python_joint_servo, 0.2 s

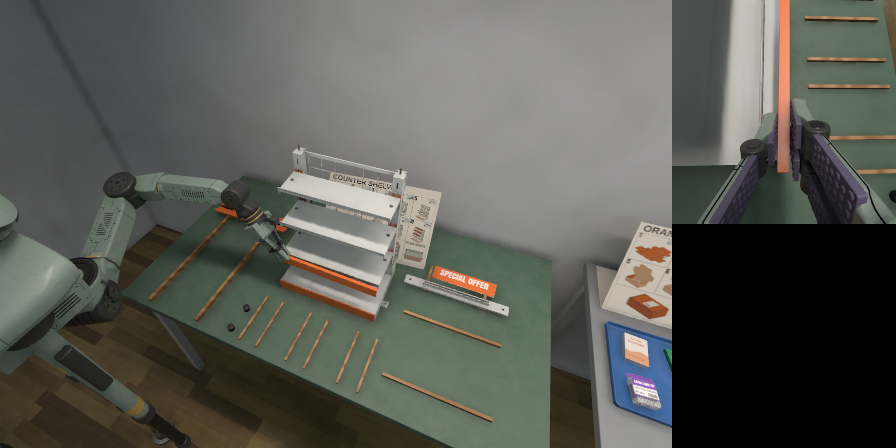R joints -34 103 84 110 65 57 15, 640 -321 938, -3 -58 -82, -100 0 4, 10. Torso joints 619. Base. Camera 58 -803 1796, 64 31 -70, 42 -91 -2
arm.servo_j([-0.588, 1.804, 1.465, 1.925, 1.127, 0.998, 0.264])
arm.gripper.move(0.010)
torso.move(0.619)
base.move(0.000, 0.000, 0.000)

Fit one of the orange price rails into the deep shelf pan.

arm.servo_j([-0.583, 1.796, 1.469, 1.897, 1.130, 1.000, 0.286])
arm.gripper.move(0.000)
